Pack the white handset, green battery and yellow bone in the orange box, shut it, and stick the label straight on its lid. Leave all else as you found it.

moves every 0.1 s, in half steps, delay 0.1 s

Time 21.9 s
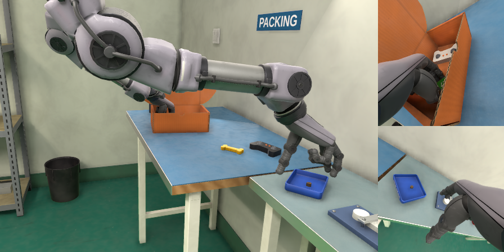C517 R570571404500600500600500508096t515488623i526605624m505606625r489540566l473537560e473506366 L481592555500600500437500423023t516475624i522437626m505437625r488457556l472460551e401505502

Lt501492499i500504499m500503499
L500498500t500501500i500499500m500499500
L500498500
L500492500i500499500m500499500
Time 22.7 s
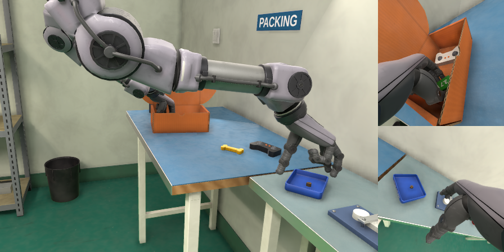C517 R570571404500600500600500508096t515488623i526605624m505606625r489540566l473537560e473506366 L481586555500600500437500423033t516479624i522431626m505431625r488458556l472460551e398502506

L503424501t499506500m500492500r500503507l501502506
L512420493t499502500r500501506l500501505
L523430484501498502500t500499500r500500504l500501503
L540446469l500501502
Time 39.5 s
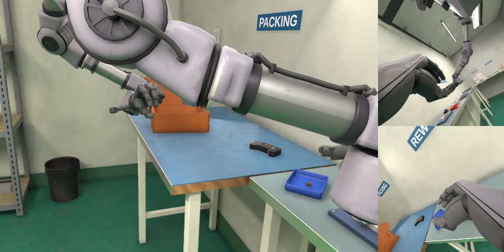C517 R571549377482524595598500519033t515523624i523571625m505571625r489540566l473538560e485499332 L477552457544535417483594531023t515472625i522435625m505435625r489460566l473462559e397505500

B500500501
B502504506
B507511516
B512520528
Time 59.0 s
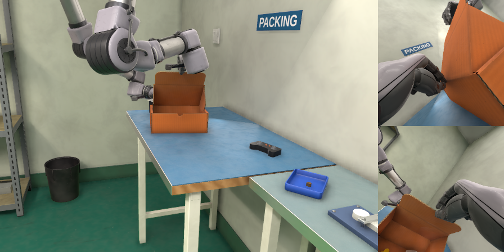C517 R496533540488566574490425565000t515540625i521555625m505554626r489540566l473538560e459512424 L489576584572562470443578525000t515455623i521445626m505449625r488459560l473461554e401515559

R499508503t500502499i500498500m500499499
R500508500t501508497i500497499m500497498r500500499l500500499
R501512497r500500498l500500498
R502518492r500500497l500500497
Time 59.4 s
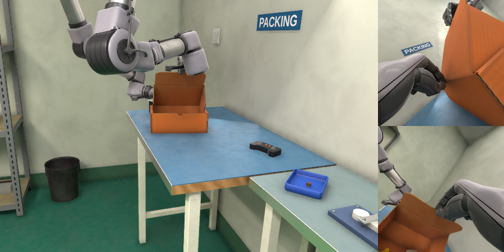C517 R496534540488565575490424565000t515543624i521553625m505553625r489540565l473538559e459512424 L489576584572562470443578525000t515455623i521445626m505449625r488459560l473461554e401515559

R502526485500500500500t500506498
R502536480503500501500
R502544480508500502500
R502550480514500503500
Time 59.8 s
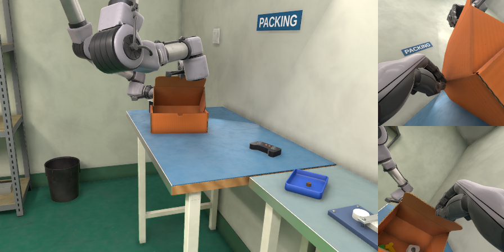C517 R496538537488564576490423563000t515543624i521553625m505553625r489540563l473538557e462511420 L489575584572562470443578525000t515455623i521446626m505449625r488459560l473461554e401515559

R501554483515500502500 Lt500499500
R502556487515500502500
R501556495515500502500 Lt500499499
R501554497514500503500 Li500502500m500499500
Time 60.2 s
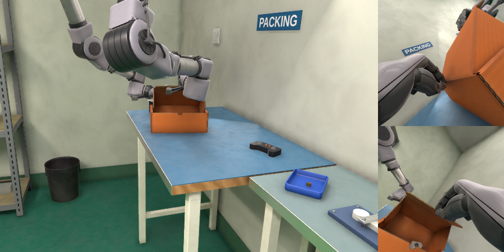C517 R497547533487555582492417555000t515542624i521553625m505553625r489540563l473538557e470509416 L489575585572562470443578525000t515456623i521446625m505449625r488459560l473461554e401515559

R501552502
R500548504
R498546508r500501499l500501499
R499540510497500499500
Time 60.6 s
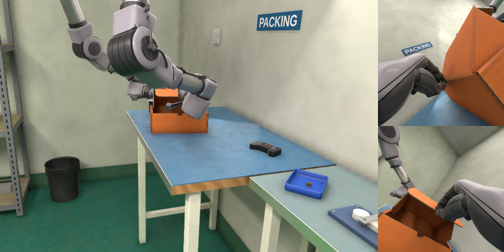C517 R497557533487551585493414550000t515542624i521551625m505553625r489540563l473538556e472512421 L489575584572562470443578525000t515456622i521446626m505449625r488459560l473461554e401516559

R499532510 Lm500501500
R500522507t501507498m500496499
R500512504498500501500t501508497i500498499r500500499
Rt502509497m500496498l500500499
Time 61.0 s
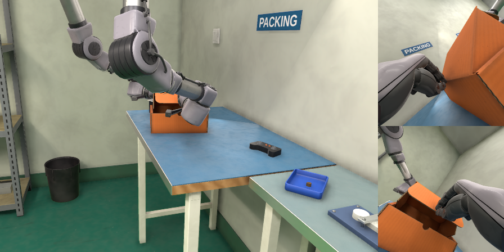C517 R497562534487552584492414551000t514543624i521553625m505552625r489541562l473539556e471514426 L489576584572562470443578525000t515456622i521445626m505449625r488459560l473461554e401516559

Rt502510496i500496498m500495498r500500499
Rt502511496i500495498r500500498l500500499
R498502501t502512496i500494498m500495498l500500499 Li500504499
R498506504497500499500t502513495m500494497r500501498l500501499
R498510508t502514495l500501498 L500502496
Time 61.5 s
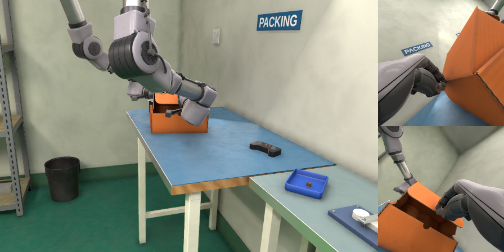C517 R496562535487552584493415552000t514545624i521553625m505551625r488541559l473539554e471514426 L489576584572562470443578525000t515456622i521446626m505449625r488459560l473461554e401515559

R497514514493500500500t502515494i499492497m500493497r500501499 L499496491
R496518521487500498500t503516493m500493496r500500499 L496488486
R494518525482500497500i499491496r500500499l500500499 L491474470500502500500
R494514529479500496500t503517493m500493496r500500499 L485462456i500501499
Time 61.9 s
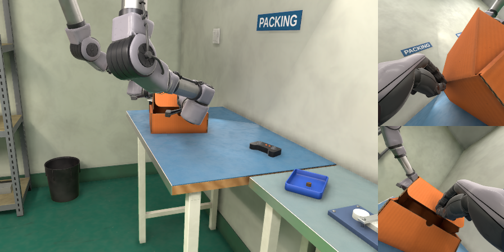C517 R496566538487558580492419557000t514545624i521553625m505550624r488542558l472540552e469515428 L488574582572562470443578525000t515457623i521448626m505450625r488459560l473461554e400517557

R496510528479500496500t503518492m500492496r500501499 L482452440
R497506523482500497500r500501499l500501499 L478450434
R499504514487502498500 L479448435
R500502507r500500499 L482458443
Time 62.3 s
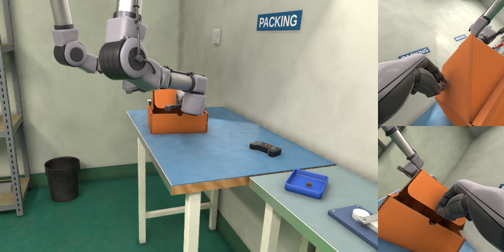C517 R495568542488568572490427568000t514545624i521553625m505550624r488543557l472540551e463517434 L484565570572563469443578526000t515456622i521446626m505449625r488459560l473461554e390521541

L489472462
Rt503514494i499493497m500494496r500500498l500500499 L495486480
Rt501505498i500498499m500498499r500501498l500501498 L499496494t500496499i500504499m500502499r500500501
Rt501501499i500501500m500501500r500501500l500500499 Lt501489496i499508497m500505497r500499500
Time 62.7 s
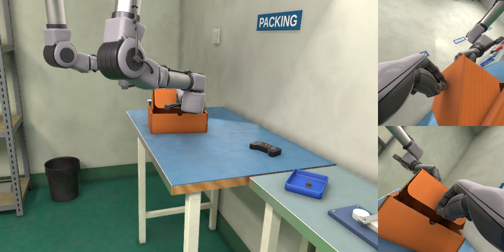C517 R495568542489569571490428569000t514545624i521553625m505550624r488543555l472540550e462517434 L482559563572562469443578526000t515456622i521446626m505449625r488459560l473461554e386522531

Rr500499503l500499502 Lr500499498l500500498
Rr500498504l500498504 Lt501492498i499506498m500503498l500499498
Rm500499500r500498504 Lt501489497i499508497m500504498r500499497l500499498
R500500500l500499502 L499502498500498500500t502487495i499509496m500505497l500499498
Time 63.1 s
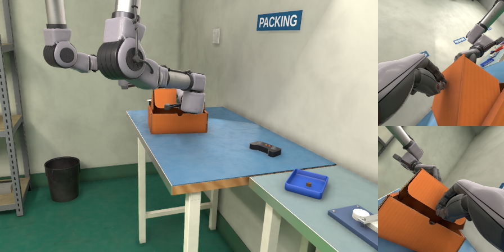C517 R495568542489569571490428569000t514543624i521553624m505552625r488542558l472539553e462517434 L482559563572562469443578526000t515455623i521447626m505450624r488458558l472460553e386522530

R501502497t500502499l500500501 L501504497500494500500t502485494i499511496m500506497r500499498
R501510495r500500501l500500501 L502508492500492500500t502483493i499512495m500507496
R503518493 L502512487500492500500
R501524495 L503514486t501492497i499508497m500504498r500499498l500499498
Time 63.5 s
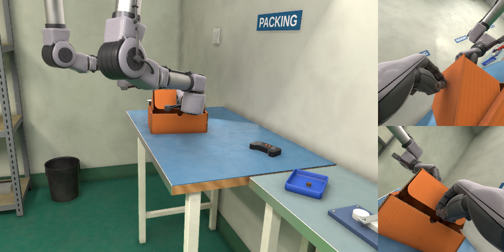C517 R495569542489569571490428569000t514543623i521553624m505551625r488541560l473539554e462517434 L482560563573562472442578523000t515453623i521446626m505450624r488457556l472460551e385521529

R501526497 L503514486t500501500i500503499m500499500
R500522500 L504514488t501494497i499507497m500503498r500501501l500501501
R500514500m500499500 L503512489499500503500t502486494i499511496m500507496
R500506500 L502510492t503484493i499512495m500509495
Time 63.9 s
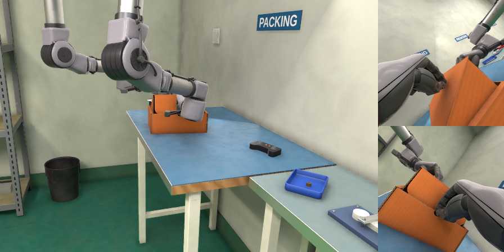C517 R496574541489569571490428568000t514542623i521553624m505550625r488541560l473539554e464517435 L483563560573562473442578522000t514452622i521446626m505449625r488457556l472460551e385521526

Lt503485494i499513495
L501506495l500499500
Lr500500499
Ri500499500 Lt502490495i499511496m500506497r500499498l500499499
L501504497t501499499i499506498m500502499r500499498l500499498
R502502499 Lt501503500i500504499m500500501r500499500l500500499
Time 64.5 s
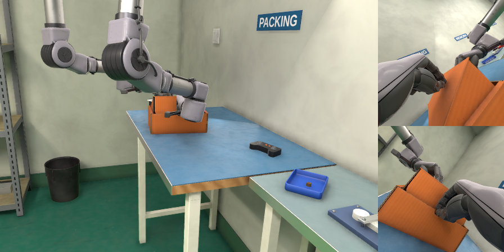C517 R496574541489569572490428568000t514543623i521553625m505550625r488541560l473539554e464517435 L483564560573563473441578522000t514451622i521445626m505449625r488457555l472459551e386521526

R501500495 L501504497r500501503l500501502
R502496487 L501506497498502501500t502499499i500505498m500502499r500502504l500502504
R505490474 L501510495t502492497i499509497m500505497
R506482464 L499516491499502503500t503486494i499511496m500508496r500500501l500500501
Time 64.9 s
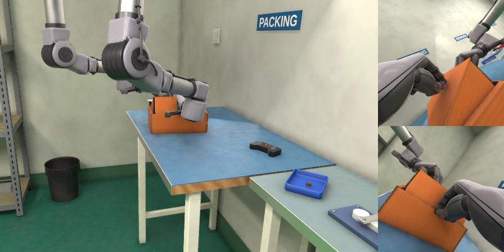C517 R496574539489569571490428568000t514543623i521553625m505551625r488541560l473539554e465517434 L483564560573563472441578522000t515453622i521445626m505448625r488458558l472461553e386521526

R507476458m500499499 L500518488499502505500t502494497i499507497m500503498r500499497l500499498
R507470461t500503499 L503522489t501503500i500502499m500499500r500499497
R507466470 L504522491497504507500m500499501r500500499l500500499
R504466476 L502522492497504507500t500503501i500502500r500501502l500501501
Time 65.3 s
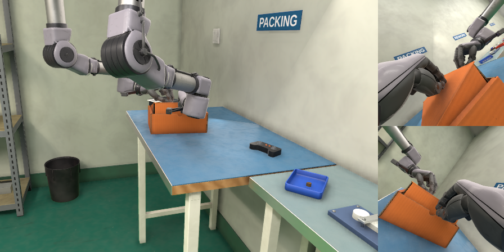C517 R498568531489569571490428569000t514543623i521553625m505551625r488541560l473539554e467514425 L483568558571564471440577522000t515453621i521445626m505448625r488457556l472460551e387521526

R503468482i500498500 L501524495497504507500t501496498i500506498m500503498r500501503l500501502
R502472485 L501524495499502505500t502489495i499509496m500506496
R501480490 L502522496499502505500t502487494i499510496m500507496r500499500l500499500
R501486495t500504499 L501518497t501496498i500505498m500502499r500499497l500499498
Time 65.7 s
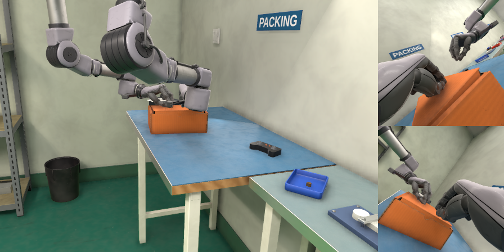C517 R498562528489569571490428569000t514543623i521553625m505551625r488541560l473539554e469510418 L483572557567567468437574522000t515452620i521446626m505449624r488458559l473461553e389521527

R501494497 Lt500504501i500501500m500498501
L500496500t501501500i500503499m500501500r500500499
L500474500t501499501i500505499r500501503l500501502
L500458500t501497500i500506498m500503499
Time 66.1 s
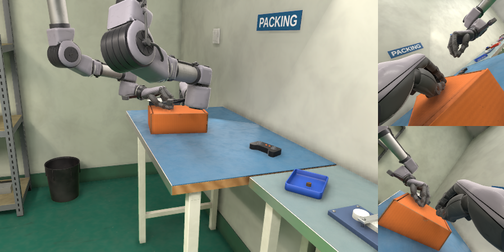C517 R498561527489569571490428569000t514543624i521553625m505551625r488541560l473539554e469509416 L484573556567567468436574522000t515454621i521445626m505448625r488458556l472460551e390521528

L500458500t501495499i499506498l500501502
L500470500t501493498i499507497m500504498
L500484500t501492498i499508497
Lt501491498m500505497
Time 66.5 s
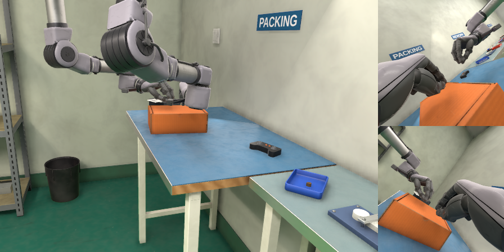C517 R498561527489569571490428569000t514543624i521553625m505551625r488541560l473539554e469509416 L483566557566567468436574522000t515453622i521445626m505449625r488458559l473461554e389521524

Lt501495499i499507498m500503498r500499498l500499498
Lt500502501i500504499m500500499
Lt500502500i500504499m500500499r500500499l500500499
Lm500501500r500501502l500501501
L502500499m500501500l500501502
Lt500501500
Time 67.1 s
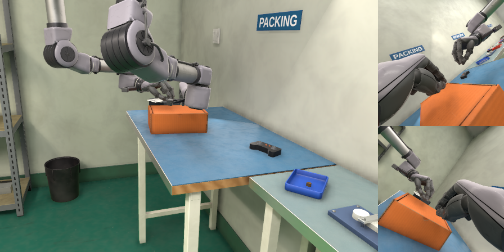C517 R498561527489569571490428569000t514543624i521553625m505551625r488541560l473539554e469509416 L483565557567567468436574522000t515454622i521445627m505448625r488458558l473461552e389521524

Li500503499r500500501
Ll500500501
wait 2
R501500506500498500500 L495498510497496499500t499502500i500501499m500499500r500501501
R503500512499494498500 L485498525497490499500t499511501i501492501m500492500r500501503l500501502
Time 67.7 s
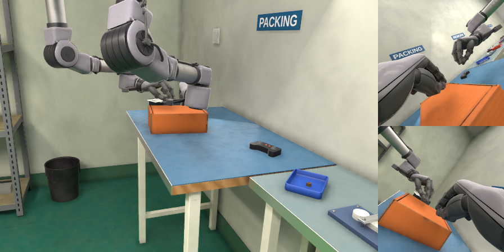C517 R498561528489569571490428569000t514543624i521553625m505551625r488541560l473539554e470510417 L484565557567567468436574521000t515455622i521445626m505448625r488459560l473461555e389521524

R504500526497490499500 L468496552496480498500t499520502i501491500m500484502r500501505l500501504
R506500536497486499500 L453498573494474494500t500520502i501487500m500484501r500501505l500501504
R506500545497484499500 L441504587494472494500i501490500m500490500l500500503
R509500549497482499500 L435512593494472494500i501494500
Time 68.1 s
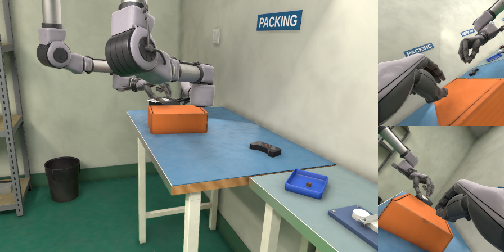C517 R499561533484570569485429568000t514543624i521553625m505551625r488541560l473539554e470512422 L477565568572564475436576510026t514474624i522434626m505432626r489460565l473463559e381521528

R509500549497480499500 L433520590494474494500t500501500i500498499
R509500549497480499500 L432528588493474492500
R509500549498482497500 L432538584491466494500
R509502549498482497500 L434544580490458492500t500499500i500501500
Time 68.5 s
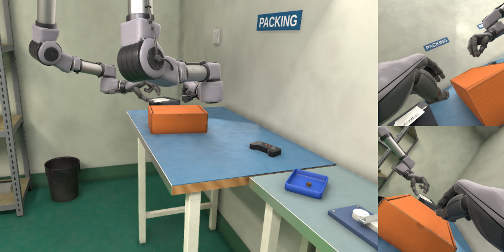C517 R501561543475571565475430567000t514543624i521553625m505551625r488541560l473539554e474517435 L463569587579560487439579495032t515477624i523430625m505430626r489460566l473462560e368519541

R509502549496482498500 L446544573490456492500
R509500549497482499500 L465536566493462492500
R510500550497480499500 L491524555495472496500
R509500549497480499500 L511514540498484497500
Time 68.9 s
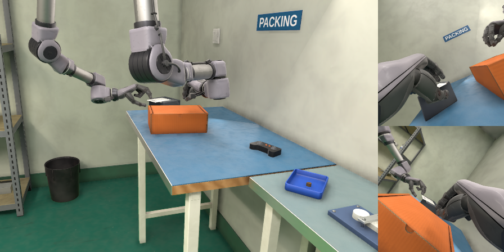C517 R502561553468573560465431564000t514543624i521553625m505551625r488541560l473539554e478520449 L454577603583556506447581474030t515476624i522431626m505430626r489460566l473462560e364517548

R509500549496482498500 L521504527
R509500549496482498500 L517502516
R509502549497482499500 L507500508
R510500550497480499500
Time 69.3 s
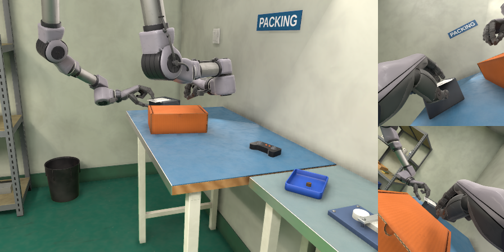C517 R503562564459574553455433560000t514543624i521553625m505551625r488541560l473539554e485520468 L457578608583555509449581471030t515476624i522431626m505430626r489460566l473462560e369518552

R509500549496482498500 L500500500
R507500550496482498500
R506502545497482499500
R507500542499484498500
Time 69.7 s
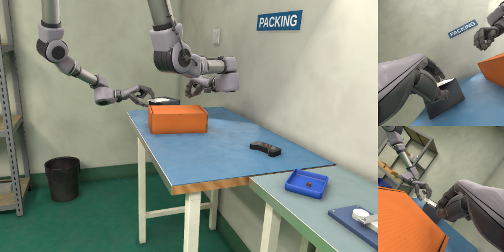C517 R505562572454576547448435555000t514543624i521553625m505551625r488541560l473539554e490517480 L457578608583555509449581471030t515476624i522431626m505430626r489460566l473462560e369518552

R505498532499488498500
R501500518497492499500
R500500507
hold
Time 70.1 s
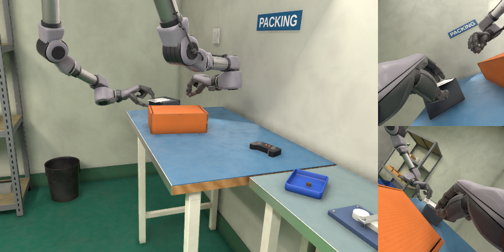C517 R505562578451576542444435551000t514543624i521553625m505551625r488541560l473539554e496512491 L457578608583555509449581471030t515476624i522431626m505430626r489460566l473462560e369518552

hold
hold
L501500502t500499500i500502500m500503499
L505500504t500496500i499506500m500506499
L508500509500498500500t500496500
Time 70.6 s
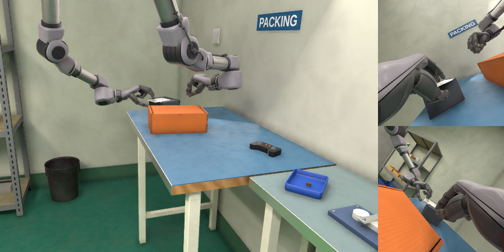C517 R505562578451576542444435552000t514543624i521553625m505551625r488541560l473539554e496512491 L457578608583555509449581471028t515475624i522432626m505432625r489460566l473462560e369518552

L512498512t500496500i499506500m500505500
L512498512500498500500t500496500i499506499m500504500
L511498510500498500500t500496500i499506499m500504500
L509498506t500496500i500505500m500505500
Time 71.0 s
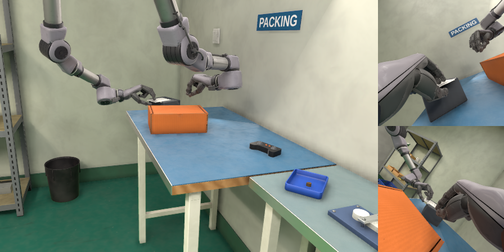C517 R505562578451576542444435552000t514543624i521553625m505551625r488541560l473539554e496512491 L459578610583555510450581470015t515470624i522440625m505438625r489460566l473462560e371518554

Lt500496500i500504500m500504500
L501496502t500496500i500504500m500505500
Lt500496500i500505500m500499500
L500498500t500496500
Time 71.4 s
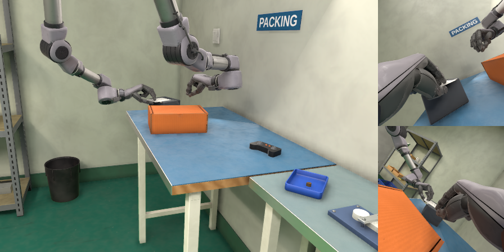C517 R505562578451576542444435552000t514543624i521553625m505551625r488541560l473539554e496512491 L460577611583555511450581470006t515465624i521446625m505443625r489460566l473462560e372518554

L500498500t500496500i500503500
L503496501t500499500i500502500m500501500
Lt501496498i500504498m500503499r500499499l500500499
L503498501t501495498m500503499r500500497l500500497
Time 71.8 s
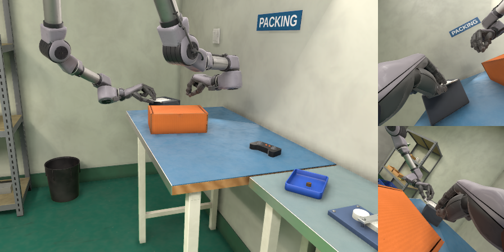C517 R505562578451576542444435552000t514543624i521553625m505551625r488541560l473539554e496512491 L460576611583555511450581470002t515462624i521449626m505442625r489460566l473462559e371518554

L500498500t501494498i500503499m500503499
L501494502t500496499r500500497l500500497
L501490502i500504499r500500497l500500498
L505480504l500500498
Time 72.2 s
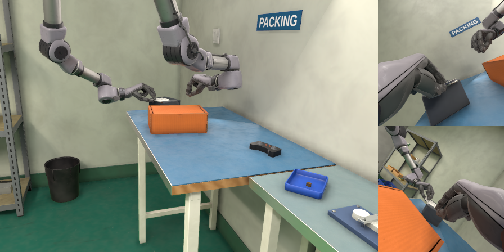C517 R505562578451576542444435552000t514543624i521553625m505551625r488541560l473539554e496512491 L460576611583555511450581470000t515461624i521448626m505445624r489460562l473462556e371518553

L506472506r500499498l500499498
L507458508
L509448506
L512434500499498498500
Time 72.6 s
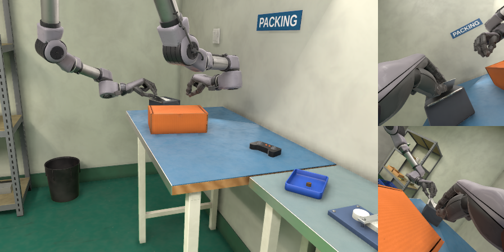C517 R505562578451576542444435552000t514543624i521553625m505551625r488541560l473539554e496512491 L462569613583555511450581470000t515460623i521449625m505445624r488459560l473461554e368517552

L515428486498496497500t500498499r500499499
L528444457493490492500t500499500i500502499
L546462433491484489500r500500501l500500501
L556478412489480486500
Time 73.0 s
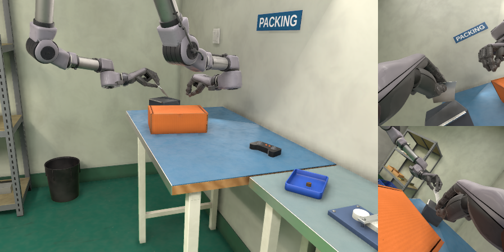C517 R505562578451576542444435552000t514543624i521553625m505551625r488541560l473539554e496512491 L466556608584553513454581465000t515461624i521449625m505445624r488458559l473461554e363518545

L559484408491480485500
L558488411489480486500
L556488415489480486500
L542492435493486488500
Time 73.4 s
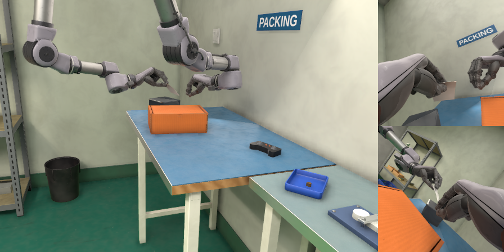C517 R505562578451576542444435552000t514543624i521553625m505551625r488541560l473539554e496512491 L478553589586546522468582453000t515461624i521449625m505445624r488459561l473461555e371520523

L524496459496492493500
R499500503 L510498482498496497500
hold
L502500499
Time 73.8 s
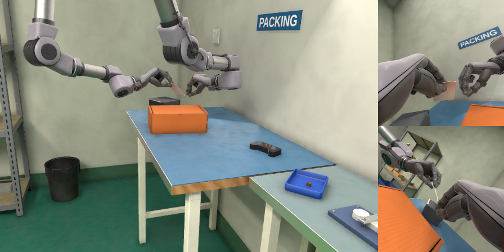C517 R505562578451576542444435552000t514543624i521553625m505551625r488541560l473539554e496512491 L483552582587543526475582449000t515461624i521449625m505445624r488459561l473461555e378519512

hold
B500499500
B499495505
B499487514
B498477525
